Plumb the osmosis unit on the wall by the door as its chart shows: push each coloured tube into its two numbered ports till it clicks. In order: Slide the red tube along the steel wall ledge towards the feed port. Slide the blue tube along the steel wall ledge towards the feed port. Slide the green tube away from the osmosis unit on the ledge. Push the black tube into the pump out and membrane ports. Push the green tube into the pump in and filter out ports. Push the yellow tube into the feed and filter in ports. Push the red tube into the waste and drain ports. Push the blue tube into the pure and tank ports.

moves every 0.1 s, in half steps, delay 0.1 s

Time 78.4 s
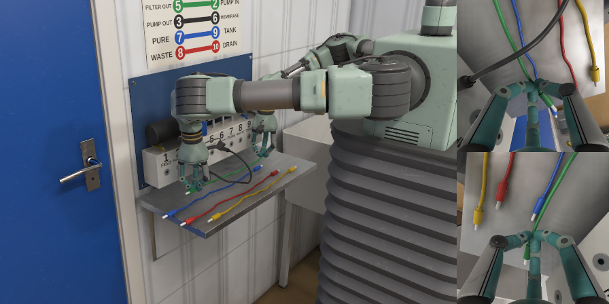C523 R532645593497600498430500571001t500490646i509505646m500506642e597555601 L476645529502600503583500444001t500511646i503495644m493495644e486559463

hold
hold
hold
hold
L503496497
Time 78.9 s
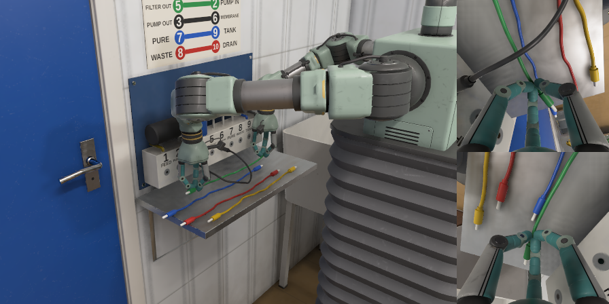C523 R532645593497600498430500571001t500490646i509505646m500506642e597555601 L476645529502600503583500444001t500511646i503495644m493495644e486559463

L503496497
hold
hold
hold
hold
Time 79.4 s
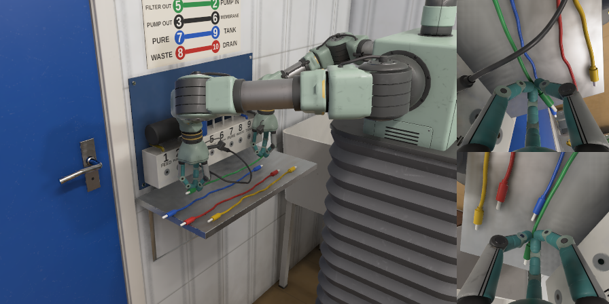C523 R532645593497600498430500571001t500490646i509505646m500506642e597555601 L476645529502600503583500444001t500511646i503495644m493495644e486558463

R517496486 L517496486500502500500
R534494473500496500500 L534494471500506500500
R562492450500492500500 L561492448500510500500
R583488430500488500500 L584490428500516500500
R600486416499486502500 L601488413502518501500
